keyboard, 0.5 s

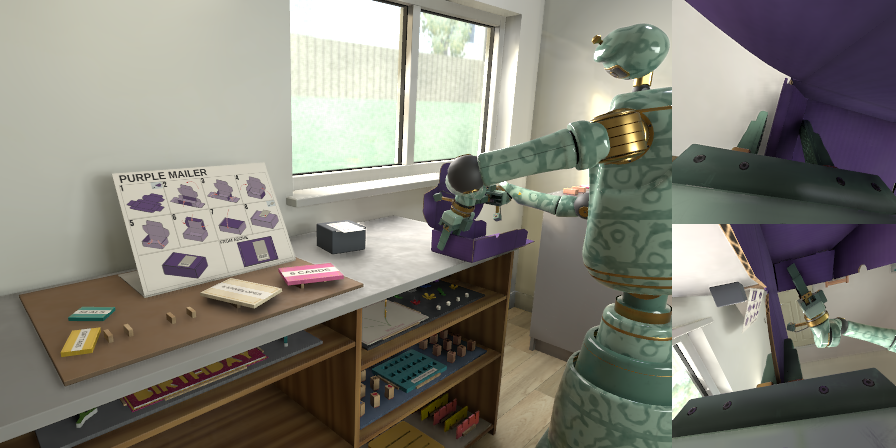R 489 295 1581, -76 5 -65, 65 2 -76, 3. L 357 405 1411, -24 94 26, 74 0 67, 45. Base. Camera 440, 0 23 97, 100 -1 0

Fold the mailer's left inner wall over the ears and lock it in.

R> x3 L> a3 f7 s2 e3 x18
